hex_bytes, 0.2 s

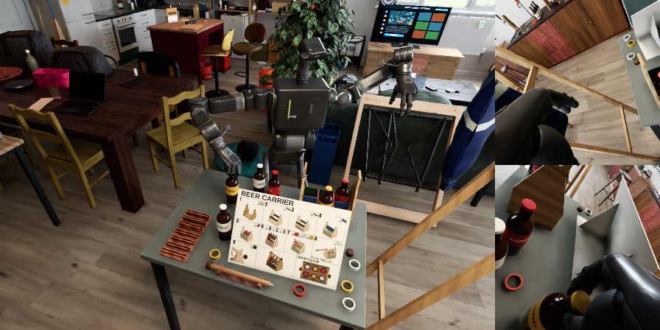R -58 788 1021, 0 100 0, 83 0 -56, 19, tips 14 27 124, 24 61 126, 6 60 126, -10 41 58, -22 41 53. L 666 533 1180, 0 100 0, -6 0 100, 96, tips 15 12 123, 24 -105 124, 6 -106 125, -10 -40 66, -21 -39 60. Base. Camera 993, 1 59 81, 100 -1 0

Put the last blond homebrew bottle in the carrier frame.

86F9F87188017FF7F0F528008008008008008008008008008008008007FB80A7EA7FB7FF802800800800000800800800800800800800800800800800800800800800800800800
